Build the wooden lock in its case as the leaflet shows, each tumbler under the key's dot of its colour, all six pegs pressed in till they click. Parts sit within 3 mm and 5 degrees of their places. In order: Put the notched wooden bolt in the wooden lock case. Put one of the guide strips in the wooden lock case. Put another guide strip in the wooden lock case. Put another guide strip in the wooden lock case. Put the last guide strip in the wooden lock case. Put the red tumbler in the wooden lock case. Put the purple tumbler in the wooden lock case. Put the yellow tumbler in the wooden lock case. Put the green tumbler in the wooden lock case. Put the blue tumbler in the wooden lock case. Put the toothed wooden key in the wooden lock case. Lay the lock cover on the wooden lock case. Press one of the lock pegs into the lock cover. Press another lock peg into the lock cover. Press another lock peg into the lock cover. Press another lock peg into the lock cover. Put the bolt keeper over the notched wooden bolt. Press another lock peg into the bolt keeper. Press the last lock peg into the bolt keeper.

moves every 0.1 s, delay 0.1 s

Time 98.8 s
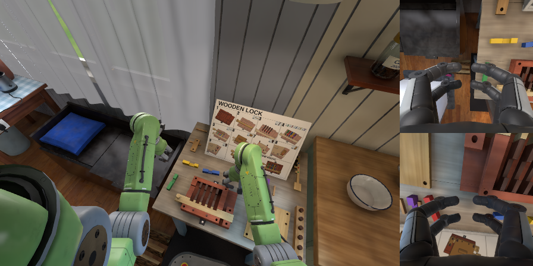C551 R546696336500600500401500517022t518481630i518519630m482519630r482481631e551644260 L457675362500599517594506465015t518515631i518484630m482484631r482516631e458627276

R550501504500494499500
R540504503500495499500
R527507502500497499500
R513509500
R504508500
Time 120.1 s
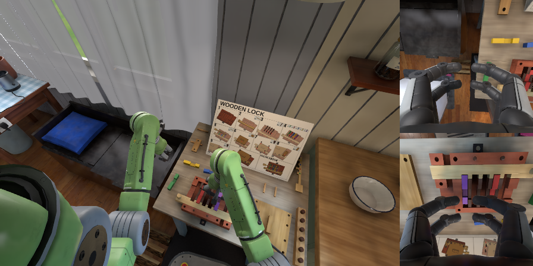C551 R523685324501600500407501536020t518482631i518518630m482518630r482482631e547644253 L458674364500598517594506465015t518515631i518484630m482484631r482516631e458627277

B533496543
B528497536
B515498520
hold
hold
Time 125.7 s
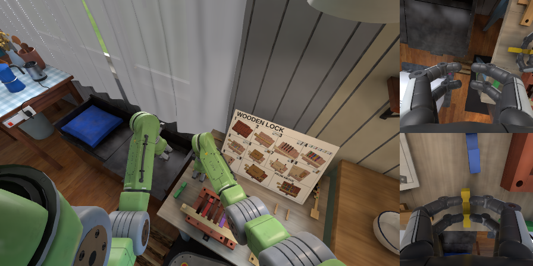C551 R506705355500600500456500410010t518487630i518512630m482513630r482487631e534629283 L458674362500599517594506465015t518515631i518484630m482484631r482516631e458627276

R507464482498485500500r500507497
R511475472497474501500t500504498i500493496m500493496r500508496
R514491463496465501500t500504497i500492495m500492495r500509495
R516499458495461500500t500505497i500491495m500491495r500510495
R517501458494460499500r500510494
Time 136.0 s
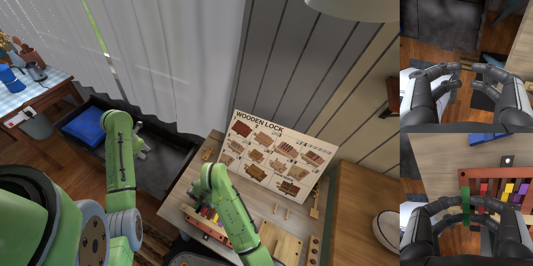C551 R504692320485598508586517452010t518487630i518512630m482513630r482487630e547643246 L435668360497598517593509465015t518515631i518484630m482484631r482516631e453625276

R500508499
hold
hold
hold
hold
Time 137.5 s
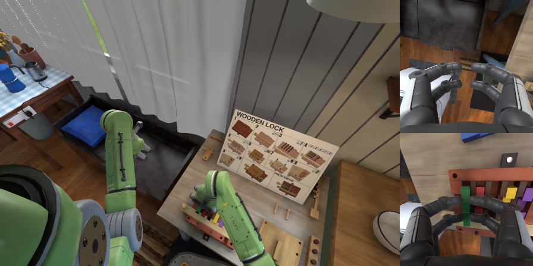C551 R506698319483598511585520452010t518487630i518512630m482513630r482487630e550644243 L436669360497599517593509465015t518515631i518484630m482484631r482516631e454625276

R501502499499500498500
R500503499497500495500
hold
hold
hold
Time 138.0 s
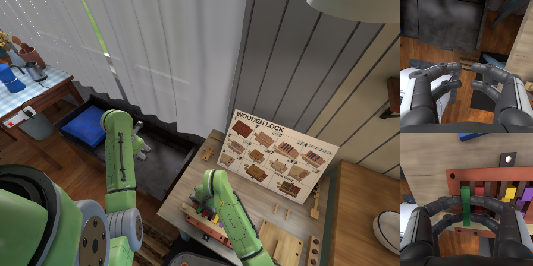C551 R506699318487599508586516451010t518487630i518512630m482512630r482487630e549644244 L436669360497599517593509465015t518515631i518484630m482484631r482516631e454625276

hold
hold
hold
R498503500497500495500
R497505501495500490500
R498505500496500492500
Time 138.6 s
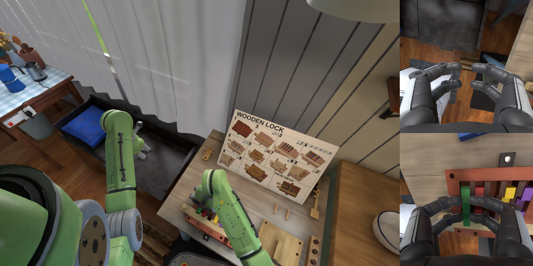C551 R506700318489599506586512451010t518487630i518512630m482512630r482487630e548644246 L436669360497599517593509465015t518515631i518484630m482484631r482516631e454625276

R499505499498500496500t500504497i500494497m500494497r500508496
Rt500501499i500498499m500498499r500503499
Rt500499500i500501500m500501500r500499500
Rt500498500
Rt500497500i500503500m500502500r500497500
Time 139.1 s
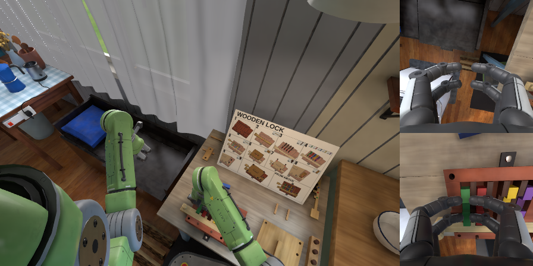C551 R506702318497600502587503451010t518486630i518512630m482513630r482487631e545643249 L436669360497599517593509465015t518515631i518484630m482484631r482516631e454625276

Rt500496500i500505500m500505500r500495500
R500500500
Rt500498501i500504501
hold
Rm500501501
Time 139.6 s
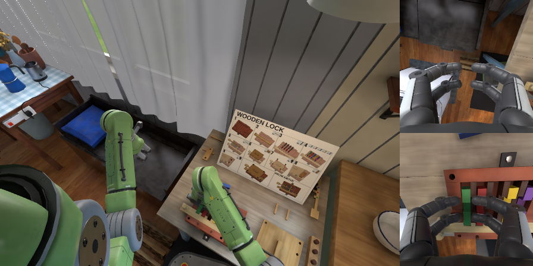C551 R506702318497600502587503451020t518482631i518518630m482518630r482482631e545643250 L436669360497599517593509465015t518515631i518484630m482484631r482516631e454625276

R501498498
R501493498499500499500
R501487500499502498500m500501500r500499500
R505485506499511498500
R511487512499521499500
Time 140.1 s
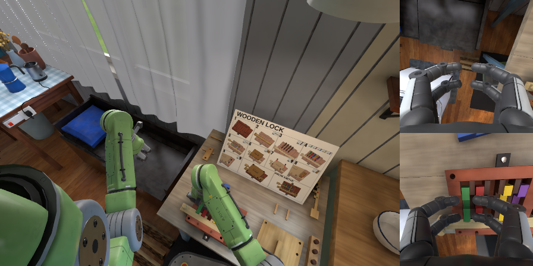C551 R506698319499600501585501448021t518482631i518518631m482519631r482481631e544642251 L436669360497599517593509465015t518515631i518484630m482484631r482516631e454625276

R516492517499529500500
R518497519500533500500
R519499519500535499500
R519499519500535500500
R519499519500534500500
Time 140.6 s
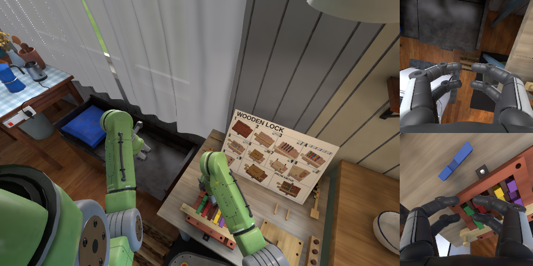C551 R515696329500600500542500409021t518482631i518518631m482519631r482481631e544641257 L436669360497599517593509465015t518515631i518484630m482484631r482516631e454625276

R519500519500534500500
R518499519501534500500
R517499517501532500500
R514502514500527500500
R511506511500520499500
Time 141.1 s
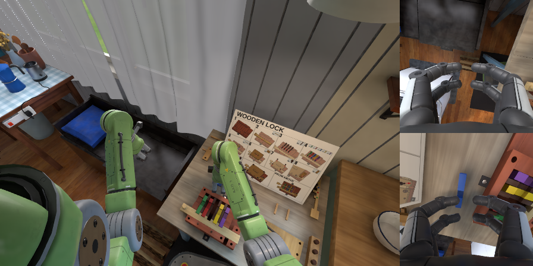C551 R524696339499600500481500402021t518482631i518518631m482519631r482481631e545639264 L436669359497599517593509465015t518515631i518484630m482484631r482516631e454625275

R507508506501511499500
R503508501501504500500
R500505499
R500501499500500500500
hold
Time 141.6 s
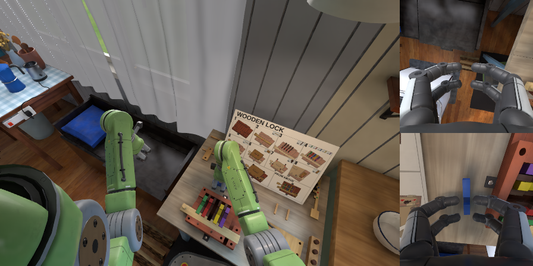C551 R526700342500600500467500406021t518482631i518518631m482519631r482481631e545639266 L436669359497599517593509465015t518515631i518484630m482484631r482516631e454625275

R501499499
hold
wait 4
R501507498500501500500
R502514498
R502515499
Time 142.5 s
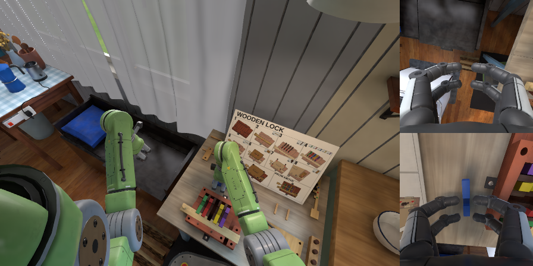C551 R527702341500600500466500406021t518482631i518518631m482519631r482481631e545639267 L436669359497599517593509465015t518515631i518484630m482484631r482516631e454625275

R501512499t500503500i500497500m500497500r500503500
R500507499t500505500i500495500m500495500r500505500
Rt500505500i500495500m500495500r500505500
R501499499t500504500i500495500m500495500r500505500
Rt500503500i500495500m500495500r500505500
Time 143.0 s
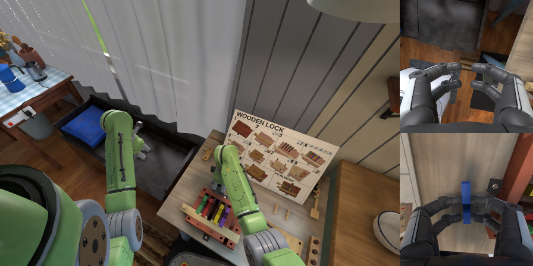C551 R527706341500600500466500406012t518486631i518514631m482515631r482485631e545640267 L436669359497599517593509465015t518515631i518484630m482484631r482516631e454625275

Rt500498500i500500499m500495500r500505500
Rt500500498i500497498m500497498r500503498
Rt500502497i500494496m500495496r500505496
R501499499
R501492499t500502499
R500482498500501500500m500495498r500506497
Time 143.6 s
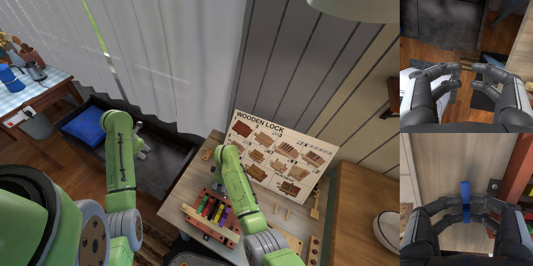C551 R527706341500600500466500406010t518486630i518512630m482512630r482487630e546640266 L436669359497599517593509465015t518515631i518484630m482484631r482516631e454625275

R499470495501506500500t500503499i500494497m500494497r500507497
R498464490501513500500t500504498i500493497r500508496
R495475484502524499500i500492496m500493496
R493491479502534498500m500492496r500509495
R492499476502538498500t500505497i500491495m500491495r500510494
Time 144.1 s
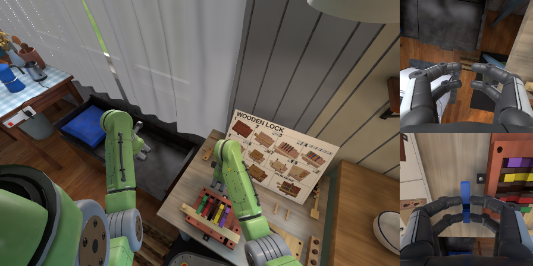C551 R526692338501600503448503415010t518487630i518512630m482512630r482487631e546640262 L436669359497599517593509465015t518515631i518484630m482484631r482516631e454625275

R492500477502538497500
R492500477501538497500
R492500477501538497500
R492500477501538497500
R492500477500538496500
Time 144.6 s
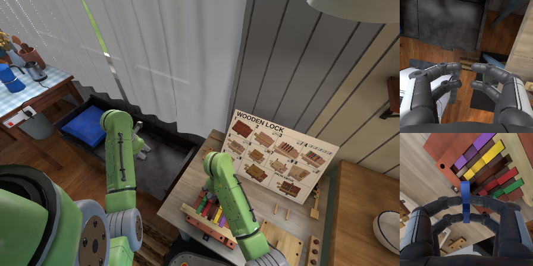C551 R521692325510599503403510477010t518487630i518512630m482512630r482487630e545643252 L436669360497599517593509465015t518515631i518484630m482484631r482516631e454625276

R493500477499538496500
R493500478499536497500
R494503482499531498500
R496506486499524498500
R498509491499514499500
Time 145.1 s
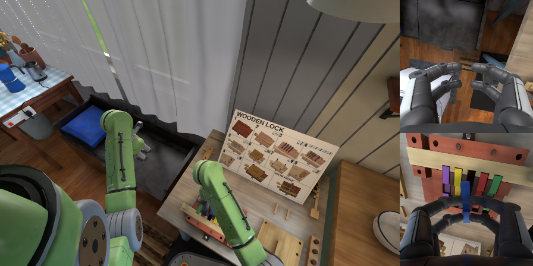C551 R518693314515599495408515536010t518487630i518512630m482512630r482487630e545644251 L436669360497599517593509465015t518515631i518484630m482484631r482516631e454625276

R499510495499506500500
R500506498
hold
hold
hold
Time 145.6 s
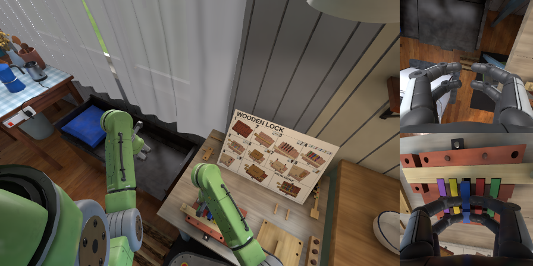C551 R517696312515599492414517548010t518487630i518512630m482512630r482487630e545644250 L436669360497599517593509465015t518515631i518484630m482484631r482516631e454625276

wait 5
R501503498500500499500i500490494m500492496
R501505498499500498500
R500504499
hold
R499500500
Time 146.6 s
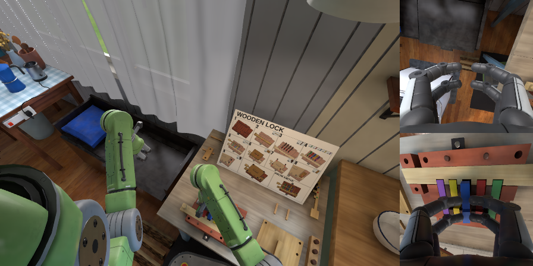C551 R517698312517598490414519548010t518487630i518512630m482512630r482487630e544644251 L436669360497599517593509465015t518515631i518484630m482484631r482516631e454625276

R499500500501500501500
R500502499502500503500
R502503498503500504500
R502503498502500503500
hold
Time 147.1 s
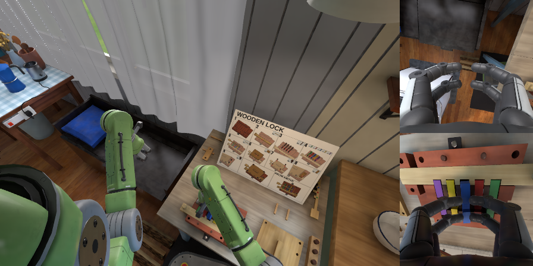C551 R516699312513599493414515548010t518487629i518513630m482513631r482487630e545645250 L436669360497599517593509465015t518515631i518484630m482484631r482516631e454625276

hold
hold
hold
hold
R502502497503500505500
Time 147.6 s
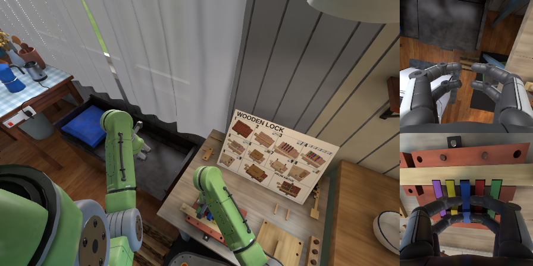C551 R516699312512599493414514548010t518487629i518513630m482513631r482487630e546645249 L436669360497599517593509465015t518515631i518484630m482484631r482516631e454625276

R504505497506500510500
R503506497505500508500i500489493m500491495r500509496
R501505497502500504500t500504498i500491495m500493497r500507497
Rt500501499i500497498m500498499r500503499
Rt500500499i500501500m500501500r500500499
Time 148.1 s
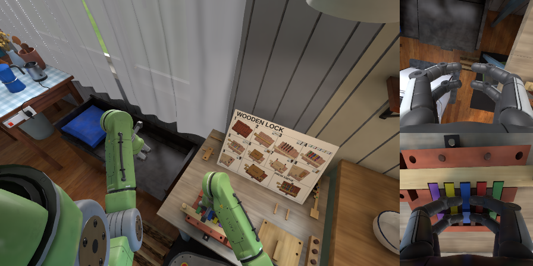C551 R517702312501600499413502549010t518487630i518512630m482512631r482487630e549647243 L436669360497599517593509465015t518515631i518484630m482484631r482516631e454625276

Rt500499499i500502500m500502500r500499499
R501500499t500498500i500503500m500503500r500498499
Rt500496500i500503500m500504500r500496500
Ri500504500m500504500
Rm500504500
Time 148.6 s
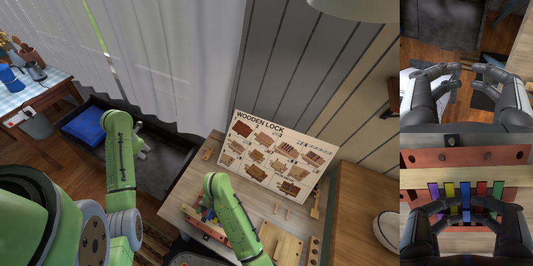C551 R517702312502600499413502549016t518483629i518516630m482516630r482484630e549647243 L436669360497599517593509465015t518515631i518484630m482484631r482516631e454625276

Rm500504500
Rm500503501r500499500
R500498499
R500491499501500501500
R504483500501499501500t500499501i500502501m500501501r500499501
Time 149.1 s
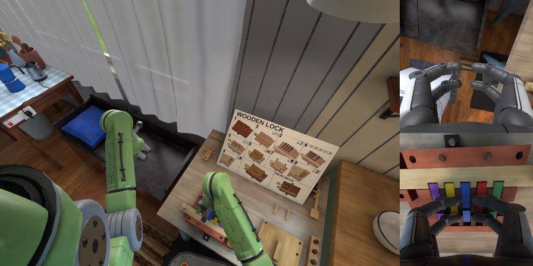C551 R517701311501600499413502549019t518483629i518518630m482519631r482483630e549647243 L436669360497599517593509465015t518515631i518484630m482484631r482516631e454625276

R519480505500491501500m500501500
R535480511500483500500t500499501r500499500
R549488515500476500500t500499501m500500499r500499500
R558496519500472500500
R562500520500470499500
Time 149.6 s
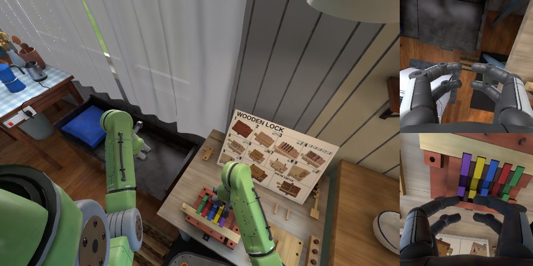C551 R533693317499600500403499522022t518481630i518519631m482520631r482481630e551646243 L436669360497599517593509465015t518515631i518484630m482484631r482516631e454625276

R562500519500469499500e507499514
R563499516501468499500e509499515
R564499511501467499500e511498514
R564499502500466499500e512497510
R564500494500464498500
